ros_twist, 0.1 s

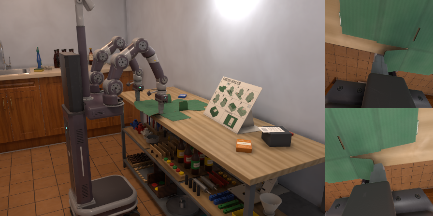R 389 -196 47, -4 -1 -100, 0 -100 1, 0. L 390 195 47, -3 0 -100, 0 -100 0, 0. Base. Camera -478 -1796 602, 46 84 -28, 88 -48 -1

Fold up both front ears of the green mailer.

right_twist: {linear: {x: -0.003, y: 0.052, z: 0.061}, angular: {x: 0.00, y: 0.00, z: 0.00}}
right_gripper: {position: 0.000}
left_twist: {linear: {x: 0.002, y: -0.051, z: 0.057}, angular: {x: 0.00, y: 0.00, z: 0.00}}
left_gripper: {position: 0.000}
cmd_vel: {linear: {x: 0.000, y: 0.000}, angular: {z: 0.00}}
